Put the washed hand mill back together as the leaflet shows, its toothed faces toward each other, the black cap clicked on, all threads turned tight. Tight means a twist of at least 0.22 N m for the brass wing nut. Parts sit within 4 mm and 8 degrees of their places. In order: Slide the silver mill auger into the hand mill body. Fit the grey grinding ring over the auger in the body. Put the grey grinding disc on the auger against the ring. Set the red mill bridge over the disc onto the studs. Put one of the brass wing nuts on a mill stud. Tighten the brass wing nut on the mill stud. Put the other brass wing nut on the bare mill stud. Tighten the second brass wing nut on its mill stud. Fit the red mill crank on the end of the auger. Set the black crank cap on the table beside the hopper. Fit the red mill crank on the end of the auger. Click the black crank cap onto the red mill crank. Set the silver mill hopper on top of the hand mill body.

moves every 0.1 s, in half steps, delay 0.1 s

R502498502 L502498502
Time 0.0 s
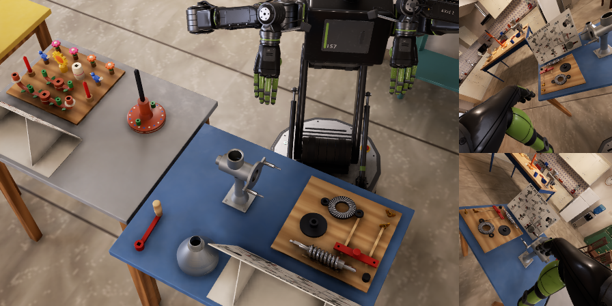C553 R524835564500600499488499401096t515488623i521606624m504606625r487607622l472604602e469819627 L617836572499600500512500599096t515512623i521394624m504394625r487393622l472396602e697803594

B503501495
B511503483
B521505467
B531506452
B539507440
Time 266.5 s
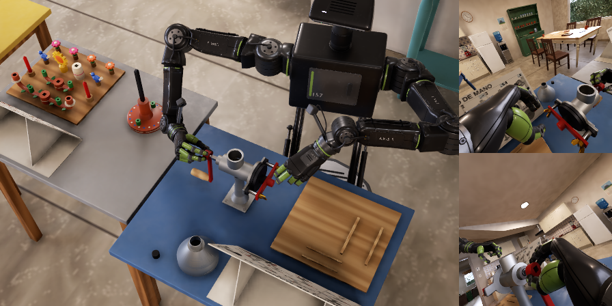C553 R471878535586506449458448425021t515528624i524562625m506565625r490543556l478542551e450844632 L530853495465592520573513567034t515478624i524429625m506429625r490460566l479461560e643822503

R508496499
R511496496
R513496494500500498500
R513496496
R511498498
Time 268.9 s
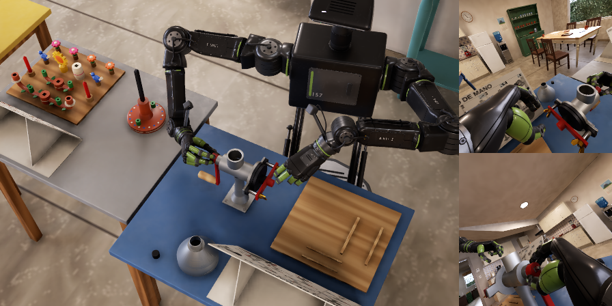C553 R477878531586505448458449425023t515526624i524563625m505565625r490543556l478542551e449844630 L530853496465592520573513567034t515478624i524429625m506429625r490460566l479461560e643822503

Rt500496500i500505500m500505500
Rt500489500i500515500m500514500r500499502l501498502
Ri500512500m501511500r500498506l500499502
R502500502t500494500m501506500r500499504l501498506
Rt500499500l500499504
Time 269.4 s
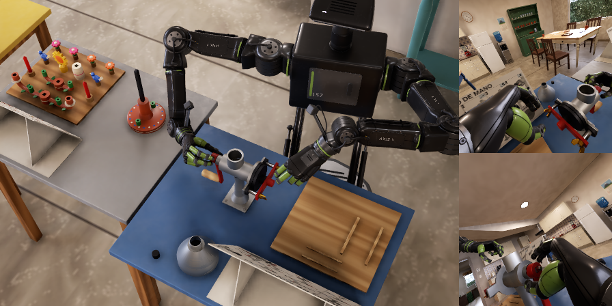C553 R478878531586505449458449425047t515516624i524577625m506578625r490541560l478541553e449844630 L531853495465592520573513567034t515478624i524429625m506429625r490460566l479461560e643822503

Rm500499500r500500502
Rl500500502
Rr500500502
Rr500500502
Rr500500502l500500502
Rr500500502
Rl501500501
R497496504r500499501
R490496508r500499501
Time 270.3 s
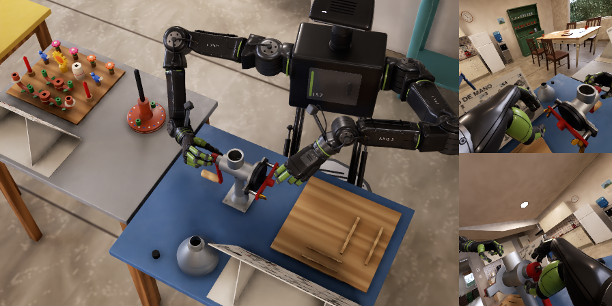C553 R478878531586505449458449425047t515516624i524577625m506578625r490541565l479539560e449844630 L530853495465592520573513567034t515478624i524429625m506429625r490460566l479461560e643822503

R479498515
R470498519
R457502523502502502500
R449506521507504505500
R450520505518510511500
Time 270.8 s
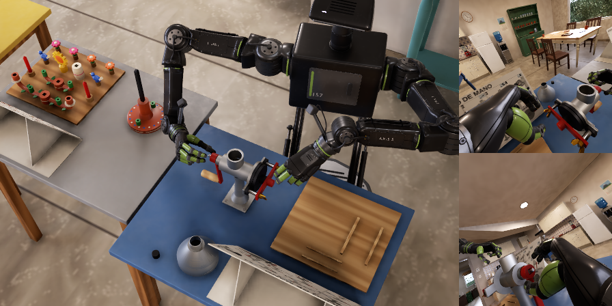C553 R471878535585506448458449425047t515516624i524577625m506578625r490540566l479539559e450843632 L530853495465592520573513567034t515478624i524429625m506429625r490460566l479461560e643822503

R454534482529518519500
R460540450540526527500
R465538425547532531500
R469524409547538535500
R471512399546542537500
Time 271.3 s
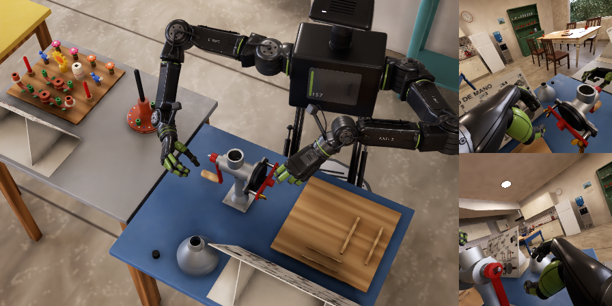C553 R457889526571537440451464421047t515516624i524577625m506578625r490540566l479539559e451842634 L530853496465592520573513567034t515478624i524429625m506429625r490460566l479461560e643822503

R475502392546540539500
R475498390546538541500
R473504390548534539500
R469510391550530537500
R464522394555524532500e500514340
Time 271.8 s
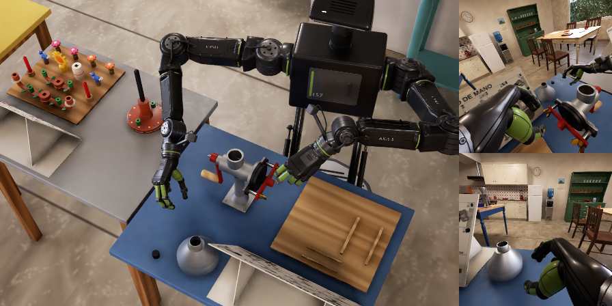C553 R447893498529579447434476428047t515516624i524577625m506578625r490540566l479539559e446845615 L531853495465592520573513567034t515478624i524429625m506429625r490460566l479461560e643822503

R461530400556520528500e518502329
R461532410551514521500
R461532422546510516500
R466526439536508513500
R477520457527506509500
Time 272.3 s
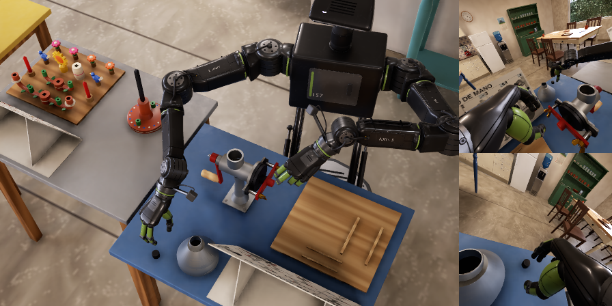C553 R434902474504599487426495433047t515516624i524577625m506578625r490540566l479539559e452846574 L530853495465592520573513567034t515478624i524429625m506429625r490460566l479461560e643821503

R488510476515504507500
R498500489
R500496498502500502500
hold
hold
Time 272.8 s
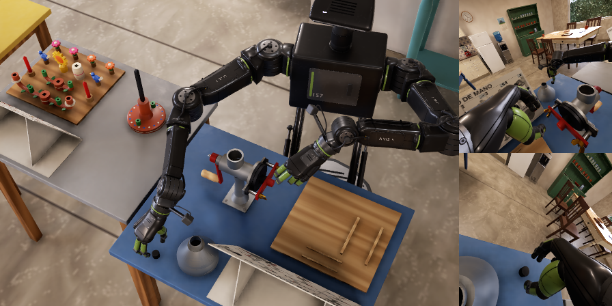C553 R430906468500600501424501435047t515516624i524577625m506578625r490540566l479539559e460847560 L530853496465592520573513567034t515478624i524429625m506429625r490460566l479461560e643821503

hold
hold
R504508501498500502500
R504520501
R504534501498502502500
R504540501
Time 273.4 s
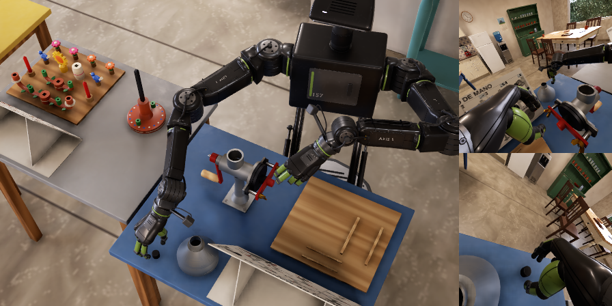C553 R431909468499600500424500435047t515516624i524577625m506578625r490540566l479539559e460848560 L530853495465592520573513567034t515478624i524429625m506429625r490460566l479461560e643821503

R504532501500500502500
R504520503
R502506502
hold
hold
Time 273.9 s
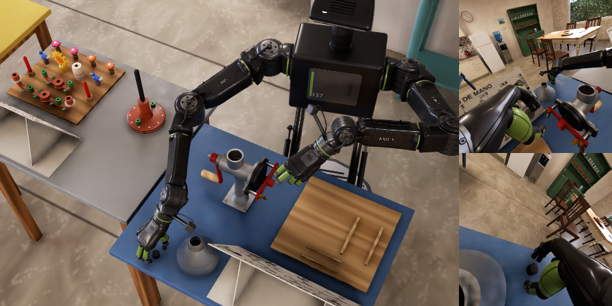C553 R431916468498600500424499435047t515516624i524577625m506578625r490540566l479539559e461851559 L530853495465592520573513567034t515478624i524429625m506429625r490460566l479461560e643821503

hold
Rt500505500i500495500m500496500
hold
Rt500505500i500495500m500496500
Rt500504500i500495500m500496500
Rt500504500i500495500m500496500
Rt500504500i500495500m500496500
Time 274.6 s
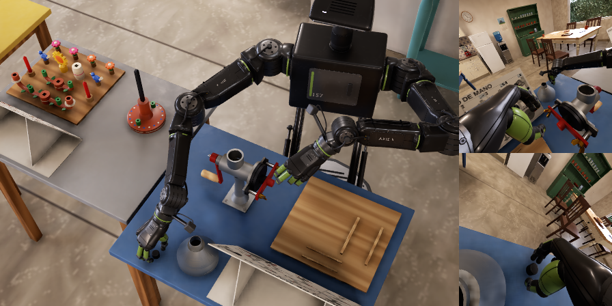C553 R431916468499600500424499435036t515521625i524571625m506573625r490540566l479539559e461851559 L530853495465592520573513567034t515478624i524429625m506429625r490460566l479461560e643821503

Rt500505500i500495500m500496500
Rt500505500i500495500m500496500
Rt500505500i500495500m500496500
Rt500505500i500495500m500496500
Rt500505500i500495500m500496501
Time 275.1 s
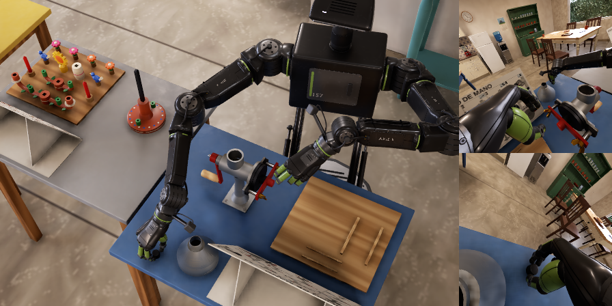C553 R431916468499600500424499435022t515528625i524563625m506566625r490540566l479539559e461851559 L530853495465592520573513567034t515478624i524429625m506429625r490460566l479461560e643821503

Rt500500499i500499500m500496501
Rt501507498i499497499m500498499
Rt502519494i498492497m500494496r500500498l500500498
Rt503528490i498487495m499490494r500500497
Rt502521493i498489496m500491496r500500497l501500497
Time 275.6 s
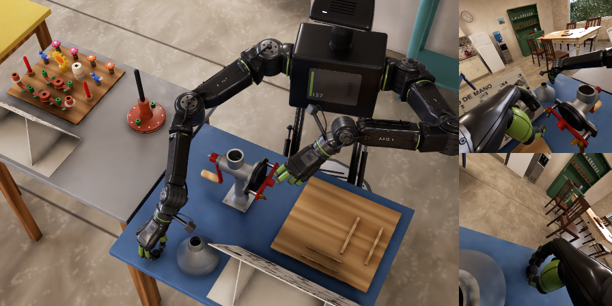C553 R431916468499600500424499435016t515531624i524561626m506564625r490540565l479540558e461851559 L530853495465592520573513567034t515478624i524429625m506429625r490460566l479461560e643821503

Rt502521493r500500497
Ri498489496m500490496r500500497l501500498
Rt503522492r500500497l500500498
Rr500500497l500500498
Rt503523492m499489496l500500498
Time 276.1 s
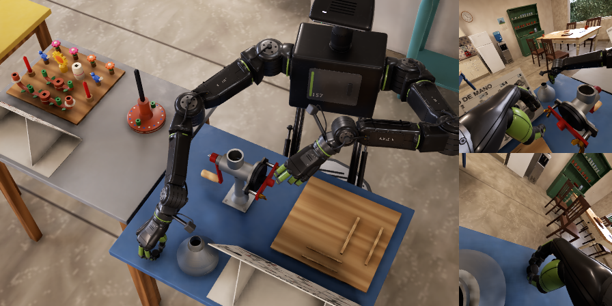C553 R431916468499600500424499435015t515532624i524560625m506564625r490540561l479540555e461851559 L530853495465592520573513567034t515478624i524429625m506429625r490460566l479461560e643821503

R504492501t503524491i498488495r500501497l500501498
R504484501m500489495l500501498
R507468507494500499500t503525491m500488495l500501498
R511450520486498498500i497488496r500501499
R517442540475496492500t504526490l500501499
